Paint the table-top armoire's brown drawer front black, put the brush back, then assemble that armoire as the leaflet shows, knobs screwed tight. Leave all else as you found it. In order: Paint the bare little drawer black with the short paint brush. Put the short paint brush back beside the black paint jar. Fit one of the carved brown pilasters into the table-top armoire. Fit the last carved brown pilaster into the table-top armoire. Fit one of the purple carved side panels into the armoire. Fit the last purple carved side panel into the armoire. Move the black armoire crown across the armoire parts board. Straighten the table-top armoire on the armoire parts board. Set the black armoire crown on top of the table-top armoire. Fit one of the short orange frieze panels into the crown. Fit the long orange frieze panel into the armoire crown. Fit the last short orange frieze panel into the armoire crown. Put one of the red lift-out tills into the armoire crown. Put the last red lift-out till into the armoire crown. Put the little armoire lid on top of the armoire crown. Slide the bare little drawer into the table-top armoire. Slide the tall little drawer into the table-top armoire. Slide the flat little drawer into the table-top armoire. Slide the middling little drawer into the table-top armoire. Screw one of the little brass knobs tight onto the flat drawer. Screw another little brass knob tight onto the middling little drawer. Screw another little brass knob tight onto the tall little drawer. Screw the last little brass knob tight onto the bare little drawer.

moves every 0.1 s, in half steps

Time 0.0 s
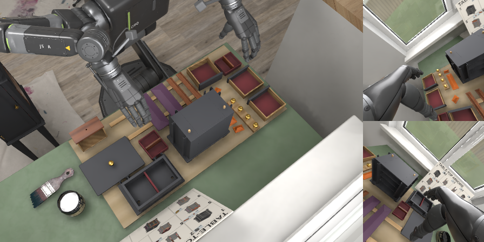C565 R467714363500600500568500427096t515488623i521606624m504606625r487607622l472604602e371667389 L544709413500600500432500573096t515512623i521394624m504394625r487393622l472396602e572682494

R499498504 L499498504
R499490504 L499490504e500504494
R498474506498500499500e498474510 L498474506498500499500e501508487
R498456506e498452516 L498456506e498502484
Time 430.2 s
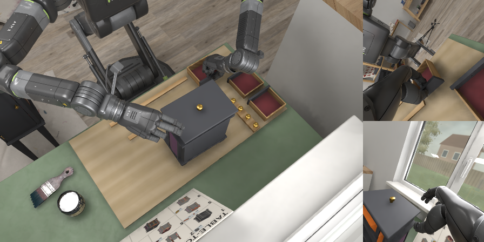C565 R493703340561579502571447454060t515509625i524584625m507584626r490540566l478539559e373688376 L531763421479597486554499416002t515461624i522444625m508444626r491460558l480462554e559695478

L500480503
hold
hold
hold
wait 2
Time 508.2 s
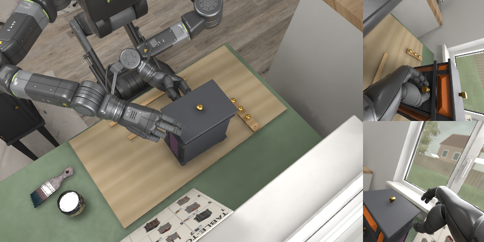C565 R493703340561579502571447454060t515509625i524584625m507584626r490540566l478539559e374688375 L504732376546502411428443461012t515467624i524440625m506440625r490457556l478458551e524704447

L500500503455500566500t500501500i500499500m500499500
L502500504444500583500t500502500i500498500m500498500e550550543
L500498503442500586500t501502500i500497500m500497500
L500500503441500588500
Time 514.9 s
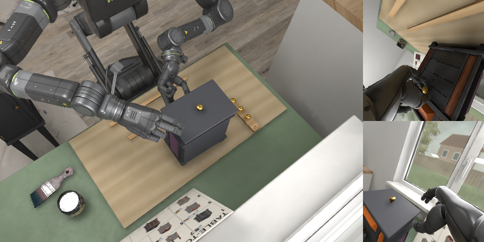C565 R493703340561579502571447454060t515509625i524584625m507584626r490540566l478539559e374688375 L504732376558492419573461556018t516471624i524437626m506438625r490458556l478458551e536748486

L499496502439500584500
L498496503439500587500
L498498503444500580500
L501500506464498551500
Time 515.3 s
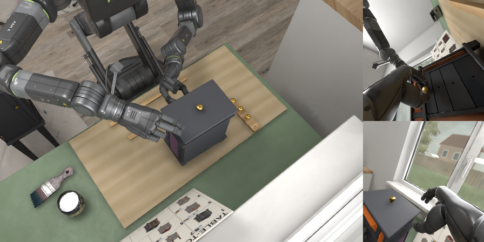C565 R493703340561579502571447453060t515509625i524584625m507584626r490540566l478539559e373688375 L504731376561497421575533557018t516471624i524437626m506438625r490458556l478458551e507768498

L502502504484498518500
Li500499500r500501502l500501501
L503498502t499500500m500499500r500503503l501503503
Lr500501506l500501504
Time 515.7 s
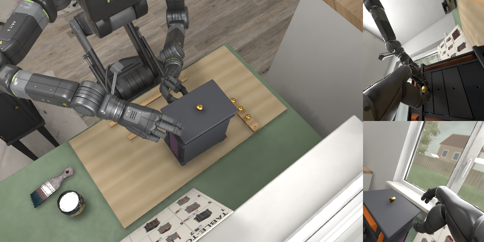C565 R493703340561579502571447453060t515509625i524584625m507584626r490540566l478539559e374688375 L504732376562497422572542555018t516470624i524437626m506438625r490459558l478459552e498770500

Lr500501504l500501503
Lt500498501i500504500m501502501r500500507l501501506
Lt500496501i500506500m501504501r500500505l501501505
Lt500496500i500506500
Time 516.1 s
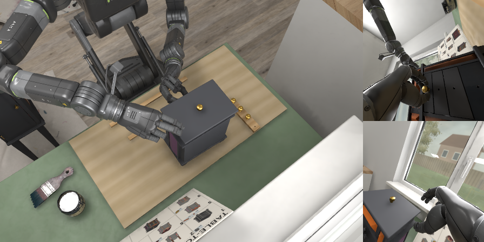C565 R493703340561579502571447454060t515509625i524584625m507584626r490540566l478539559e374688375 L504732376562497422572542555015t515469625i524439626m506438626r490460565l479461558e498770500

Lt500494500m500506500
Lt500495499i499503499m500503499
Lt501488497i499506498m499505497r500500498l500500499
Lt502483494i498508497m499507496r500500497l501500497
Lt501486496i499507498m499506497
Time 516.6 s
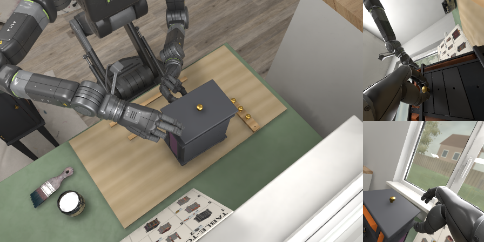C565 R493703340561579502571447453060t515509625i524584625m507584626r490540566l478539559e374688375 L504732376562497422572542555011t515467625i524441626m506441626r490460565l479461558e498770500

L500498503504500495500m500506497r500500497
L499496502523500467500t501488496r500500497l500500497
L499496502544500435500i498507497
L503498502556500417500t502485495r500500497e684406449
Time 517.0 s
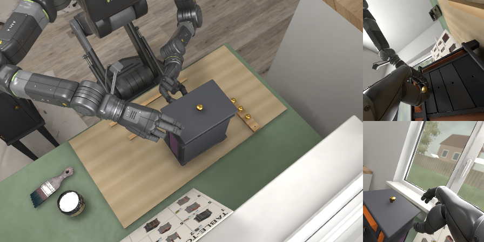C565 R493703341561579502571447454060t515509625i524584625m507584626r490540566l478539559e374688375 L503732376562494421578516560011t515468625i524442626m506441625r490460561l479461555e517765497

L505500504558500414500t502483494i498507497r500500497l500499498
L502500504560502415500t501482494i498508497m500507497
L502498504560500415500i498509497r500499497l500499498
L503498502560500415500
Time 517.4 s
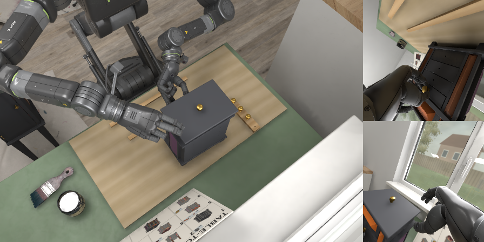C565 R493703340561579502571447453060t515509625i524584625m507584626r490540566l478539559e373688376 L504732376556490418565443551011t516467624i523441625m506441625r490460558l479460552e540742482

L503498502560500415500l500499499
L503498502560500415500
L503498502560500415500r499499499l500499499
L503498502559498416500
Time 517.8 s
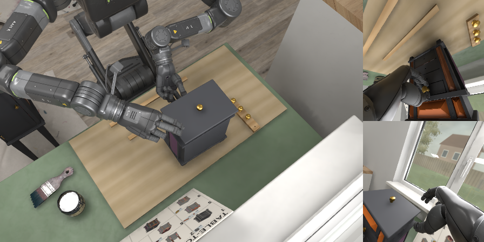C565 R493703340561579502571447453060t515509625i524584625m507584626r490540566l478539559e374688376 L504732376550491414514403518011t515467624i523441625m506441625r490459557l478459551e541723465

L502496504558498414500
L500496503557500415500r500498499
L500496503559500416500e445448443
L500496503558498414500e441464452
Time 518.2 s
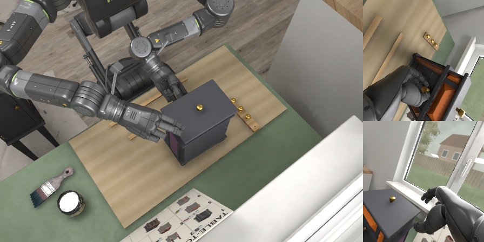C565 R493703340561579502571447454060t515509625i524584625m507584626r490540566l478539559e374688375 L504732376546498411453415478011t515467624i523441625m506441625r490457556l478459551e531709452

L499496502553498420500
L500496503533498450500e462468474
L500498503513500482500
hold
